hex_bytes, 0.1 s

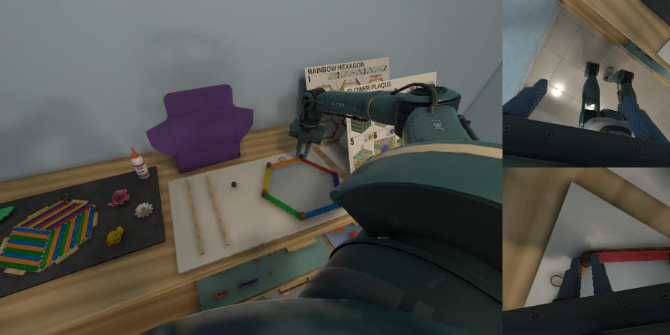R 187 482 610, -2 100 0, 87 1 -49, 16. L -327 192 -43, 0 100 0, 75 0 66, 110. Base. Head -41 42. Camera 524, 0 67 74, 100 0 0

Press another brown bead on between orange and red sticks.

801801805800800800FFF800800800800800800000800800800800800
